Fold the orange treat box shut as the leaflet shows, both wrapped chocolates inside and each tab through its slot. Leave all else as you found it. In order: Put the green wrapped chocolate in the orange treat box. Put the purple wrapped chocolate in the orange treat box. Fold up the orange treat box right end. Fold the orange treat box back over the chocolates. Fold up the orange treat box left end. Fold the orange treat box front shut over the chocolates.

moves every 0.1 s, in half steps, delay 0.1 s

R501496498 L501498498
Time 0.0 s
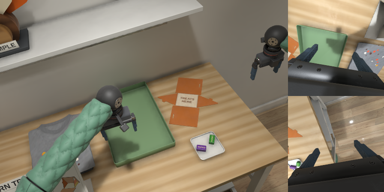C548 R617723472500600500595500530110e712686391 L452713395500600500405500470110e389676286

E511504
E536514
E566526
E588534
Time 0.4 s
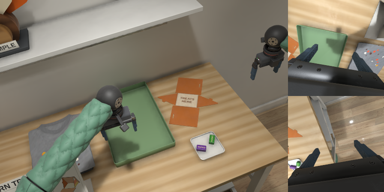C548 R617723472500600500595500530110e712686391 L452713395500600500405500470110e389676286

E588534
E566525
R499498497
hold
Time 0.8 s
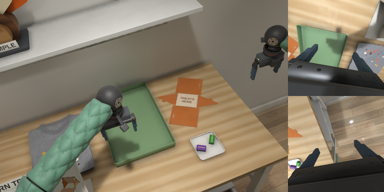C548 R617723472500600500595500530110e712686391 L452713395500600500405500470110e389676286

hold
hold
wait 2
R498496496500502500460
R485500484500506500460
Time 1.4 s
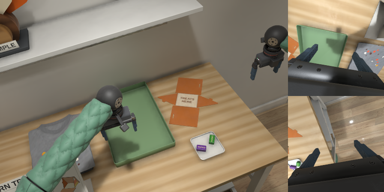C548 R617723472500600500595500530110e712686391 L452713395500600500405500470110e389676286

R468506469500512500460
R453512456500516500460
R443514447500516500461
R435516440500516500500e477502517
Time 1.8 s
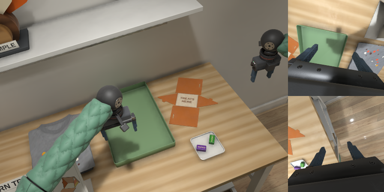C548 R612725467500600499597500523070e711687391 L452713395500600500405500470110e389676286

R429518435500516500500e472498520
R429518432500516500500e466500523
R429520432500516500500e466502523
R428520434500516500500
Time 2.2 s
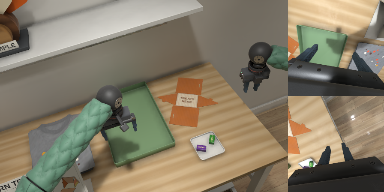C548 R595730452501600500600499510036e707686395 L452713395500600500405500470110e389676286

R428518434500516500500
R429518432499516502500
R431518434500516503500e452500527
R429518435502516501500e448498529
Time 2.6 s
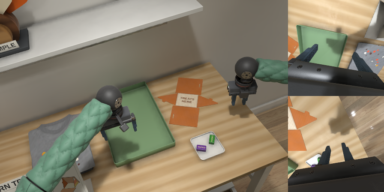C548 R579735438501600500600499497036e699687399 L452713395500600500405500470110e389676287

R428518431500516500500e437500532
R428518434499516502500e438504531
R432520438499516502500e437506530
R437518439500516500500e438504528
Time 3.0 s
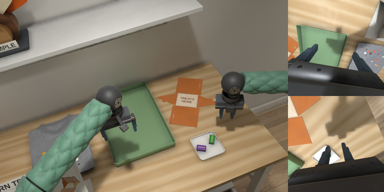C548 R563739424500600500599500485036e688685405 L452713395500600500405500470110e389676286

R446514447500516500500e442502524
R458512457499516502500
R468508467499514502500
R483502480502510501500
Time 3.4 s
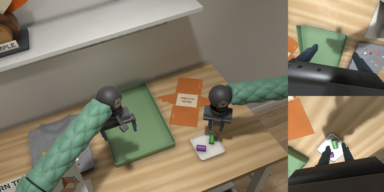C548 R551743413501600500596499473036e677685410 L452713395500600500405500470110e389676287

hold
hold
R503498500
hold
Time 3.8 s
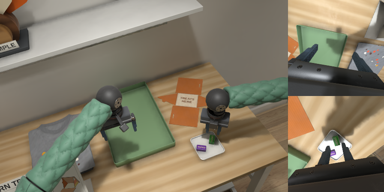C548 R548744410500600501595500468036e674685411 L452713395500600500405500470110e389676287

hold
hold
R504496498
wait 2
R501496498
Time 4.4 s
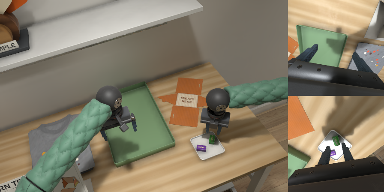C548 R548744410500600501595500468036e675685410 L452713395500600500405500470110e389676286

hold
R503508497500498500500
R504528495499496502500
R504542495499496502500
R504546498500494500500
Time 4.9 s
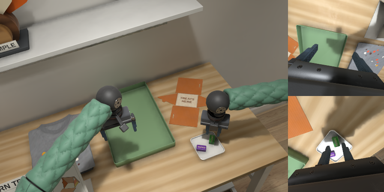C548 R549748410500600500595500470036e675687411 L452713395500600500405500470110e389676287

R501542498
R501532498500498500500
R503520497e492510503
hold
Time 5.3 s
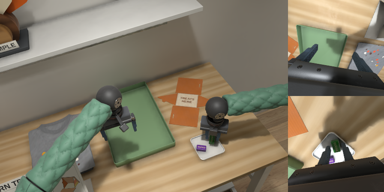C548 R549757410500600500596500473036e674692411 L452713395500600500405500470110e389676286

hold
hold
R501498498500500500497
hold
hold
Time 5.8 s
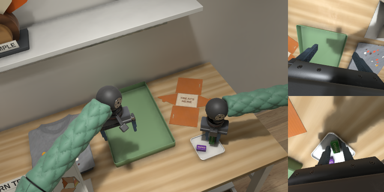C548 R549757410500600500596500473036e674692411 L452713395500600500405500470110e389676286

R503496500500500500497
hold
R501496498500500500497
R501498498
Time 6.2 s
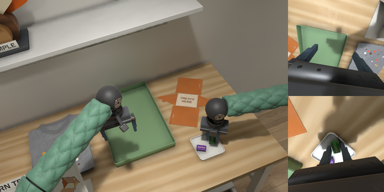C548 R549757410501600500596499473030e674691411 L452713395500600500405500470110e389676286

R501498498500500500497
hold
R503498500502500501497
hold
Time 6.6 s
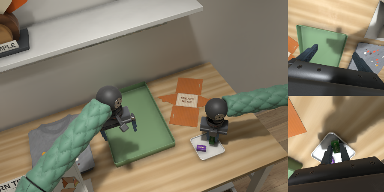C548 R549757410501600500596499473024e674692412 L452713395500600500405500470110e389676286

hold
R503494497
R501478498
R501458498
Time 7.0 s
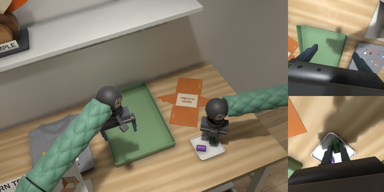C548 R549757410500600500596500473024e674691411 L452713395500600500405500470110e389676286

R499438502
R494428510
R479430532e472472505
R463440558500502500500e454474510
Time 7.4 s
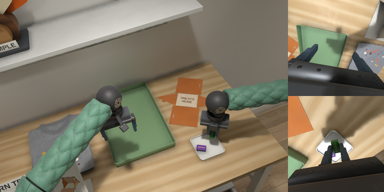C548 R548747410500600500596500473024e674686411 L452713395500600500405500470110e389676286

R450460575e441486515
R446478583
R445488587
R443494586
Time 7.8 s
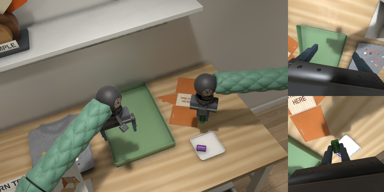C548 R537736426500600500596499472024e663682413 L452713395500600500405500470110e389676287

R442496587502502501500e420506515
R444496584
R447494581
R451498574
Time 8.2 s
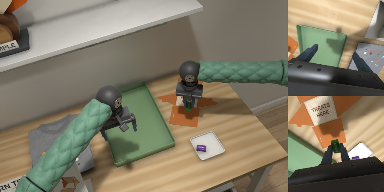C548 R524735445500600500596500471024e648682416 L452713395500600500405500470110e389676287

R459498562
R470498546502502501500e441506504
R485496526
hold
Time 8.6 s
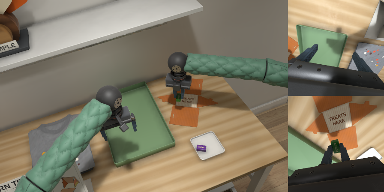C548 R515736459500600499596500470024e635683417 L452713395500600500405500470110e389676287

hold
hold
B500499500
B501492502
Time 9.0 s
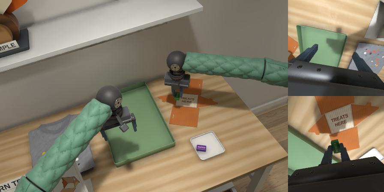C548 R514735460500600500595500470024e634683417 L452713395500600500405500470110e389676286

R503498500 B502478505
B503463509
B505451512
B506445515
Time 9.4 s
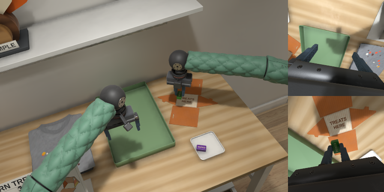C548 R517736462500600500596500471024e641683421 L455714396501600500405501469110e397675288

B506443514
B505448512
B504458509
B502471506
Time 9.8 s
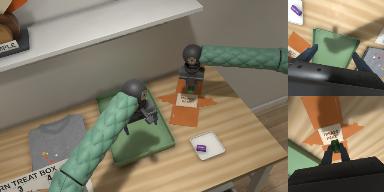C548 R533736470499600500597500476024e654683433 L475713401500600500406500465110e417676289

B500486503
hold
hold
hold
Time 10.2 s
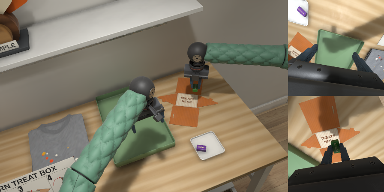C548 R537735472500600500597500477024e659683437 L480713402500600500407500464110e424676289

hold
hold
hold
hold
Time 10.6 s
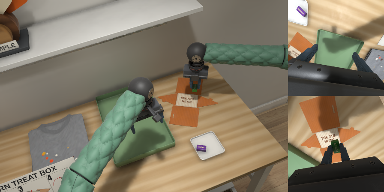C548 R537736472500600500597500477024e659683437 L479713402500600500407500464110e424676290

hold
hold
R500516497
R497534497
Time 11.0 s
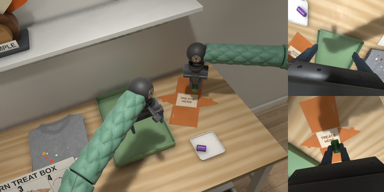C548 R537735472500600500597500477024e659683437 L479713402500600500407500464110e424676290

R499544499
R500544500
R501542499
R503542497e483526503
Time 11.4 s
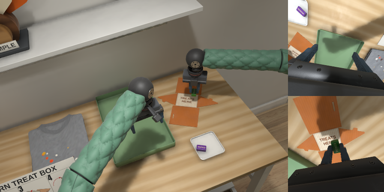C548 R536745472500600500597500477024e659688438 L479713402500600500407500464110e424676290

R503542497500498500500
R501538499
R501534499
R501524499
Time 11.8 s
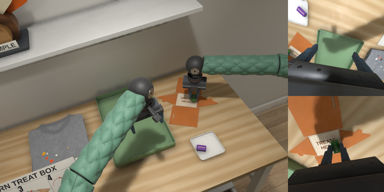C548 R536754472500600500597500478024e658692438 L479713402500600500407500464110e424676290

hold
hold
hold
hold
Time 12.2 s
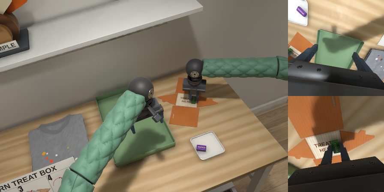C548 R536758472500600500597500478024e658694438 L479713402500600500407500464110e424676290

hold
R504496499
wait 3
R501496499500500500512
hold
hold
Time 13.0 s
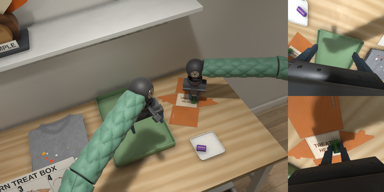C548 R536758471500600500597500478024e658694438 L479713402500600500407500464110e424676290

R504494499
hold
R501490499
R501476499
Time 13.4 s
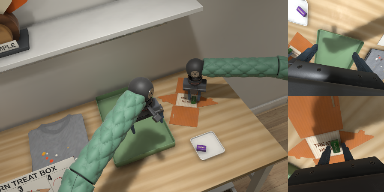C548 R536757471500600500597500478036e659694438 L479713402500600500407500464110e424676290

R503460497501498501500
R503448494501490501500e492480497
R501442487500480500500
R502444473500470500500
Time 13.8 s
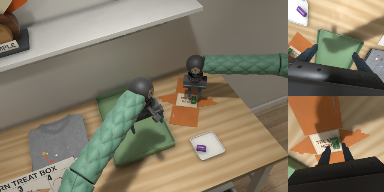C548 R536752471500600500598500479036e659690438 L479713402500600500407500464110e424676290

R502456459500466500500
R503470449500464500500
R503482443500464500500
R502490439500464500500e494500500
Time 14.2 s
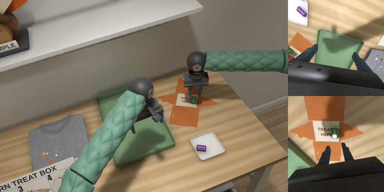C548 R536741464500600500600500502036e661686437 L479713402500600500407500464110e424676290

R502494436499464499500e494502500
R503496435499464499500e494504500
R503500438500466500500
R502500439500466500500
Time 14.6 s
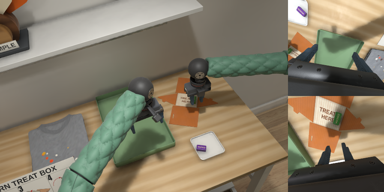C548 R536740451500600500596500529036e662685437 L479713402500600500407500464110e424676290

R502500439499464501500
R502502436497464500500
R503502438499464499500
R502500439500464500500e487508501
